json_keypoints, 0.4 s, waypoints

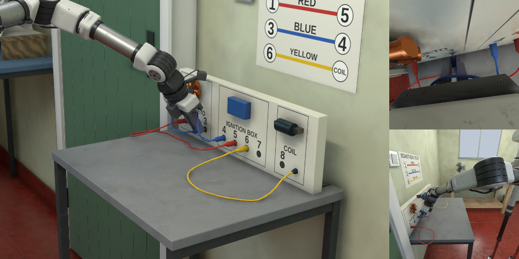R 894 -31 849, 54 0 -84, 0 -100 0, 13. Base. Camera -94 -1470 1405, 54 79 -31, 83 -56 2
{"arm": {"points": [829.4, -31.0, 950.1, 893.6, -15.0, 848.6, 893.7, -47.5, 848.8]}, "base": [0.0, 0.0, 0.000]}

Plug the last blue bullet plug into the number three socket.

{"arm": {"points": [840.2, -30.9, 950.0, 904.7, -21.0, 848.8, 904.7, -41.1, 848.8]}}
